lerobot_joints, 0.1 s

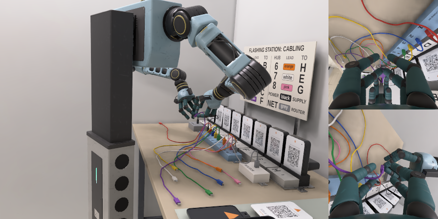R joints 16 52 -51 122 79 -48 -49, 329 -32 177, 0 77 -64, 1 64 77, 29, tips 19 -23 131, 19 23 131, -19 23 131, -19 -24 131. L joints 44 49 -80 119 67 -50 -116, 335 29 145, -1 -56 -83, 100 0 -1, 15, tips 18 16 131, 19 -15 131, -19 -8 129, -19 7 128. Torso joints 841. Base. Camera -546 -959 407, 58 80 -18, 81 -58 3
{"right_j1.pos": 15.6, "right_j2.pos": 52.0, "right_j3.pos": -51.0, "right_j4.pos": 121.5, "right_j5.pos": 78.9, "right_j6.pos": -48.5, "right_j7.pos": -49.0, "right_grip.pos": 26, "right_thumb_x.pos": 18.6, "right_thumb_y.pos": -22.6, "right_thumb_z.pos": 131.2, "right_index_x.pos": 18.6, "right_index_y.pos": 22.9, "right_index_z.pos": 131.4, "right_middle_x.pos": -18.6, "right_middle_y.pos": 23.3, "right_middle_z.pos": 131.3, "right_ring_x.pos": -18.6, "right_ring_y.pos": -23.7, "right_ring_z.pos": 130.8, "left_j1.pos": 43.9, "left_j2.pos": 49.4, "left_j3.pos": -80.4, "left_j4.pos": 119.1, "left_j5.pos": 66.5, "left_j6.pos": -50.1, "left_j7.pos": -116.5, "left_grip.pos": 13, "left_thumb_x.pos": 18.2, "left_thumb_y.pos": 15.7, "left_thumb_z.pos": 130.7, "left_index_x.pos": 18.6, "left_index_y.pos": -15.4, "left_index_z.pos": 130.9, "left_middle_x.pos": -18.6, "left_middle_y.pos": -8.4, "left_middle_z.pos": 128.6, "left_ring_x.pos": -18.6, "left_ring_y.pos": 7.5, "left_ring_z.pos": 128.4, "t1.pos": 840.6, "forward.pos": 0.0, "left.pos": 0.0, "turn_left.pos": 0.0}

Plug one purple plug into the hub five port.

{"right_j1.pos": 13.1, "right_j2.pos": 49.8, "right_j3.pos": -52.2, "right_j4.pos": 118.9, "right_j5.pos": 79.4, "right_j6.pos": -44.7, "right_j7.pos": -52.8, "right_grip.pos": 18, "right_thumb_x.pos": 18.5, "right_thumb_y.pos": -17.6, "right_thumb_z.pos": 131.2, "right_index_x.pos": 18.6, "right_index_y.pos": 17.0, "right_index_z.pos": 131.4, "right_middle_x.pos": -18.6, "right_middle_y.pos": 18.3, "right_middle_z.pos": 131.3, "right_ring_x.pos": -18.6, "right_ring_y.pos": -19.7, "right_ring_z.pos": 130.8, "left_j1.pos": 43.9, "left_j2.pos": 49.5, "left_j3.pos": -80.4, "left_j4.pos": 119.1, "left_j5.pos": 66.5, "left_j6.pos": -50.0, "left_j7.pos": -116.5, "left_grip.pos": 14, "left_thumb_x.pos": 18.2, "left_thumb_y.pos": 15.9, "left_thumb_z.pos": 130.7, "left_index_x.pos": 18.6, "left_index_y.pos": -15.7, "left_index_z.pos": 131.0, "left_middle_x.pos": -18.6, "left_middle_y.pos": 6.7, "left_middle_z.pos": 120.7, "left_ring_x.pos": -18.6, "left_ring_y.pos": -7.5, "left_ring_z.pos": 120.5, "t1.pos": 840.7, "forward.pos": 0.0, "left.pos": 0.0, "turn_left.pos": 0.0}
